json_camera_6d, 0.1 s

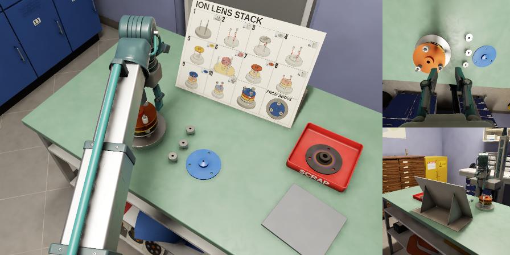R -111 -71 923, 3 62 79, 90 33 -29, 40. Camera 845, -3 -62 -78
{"arm": {"position": [-0.111, -0.071, 0.923], "rotation": [0.440, -0.714, 0.544, 0.897, 0.332, -0.291], "gripper": 0.040}}

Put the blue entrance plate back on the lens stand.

{"arm": {"position": [-0.056, -0.034, 0.908], "rotation": [0.440, -0.713, 0.546, 0.897, 0.331, -0.292], "gripper": 0.040}}
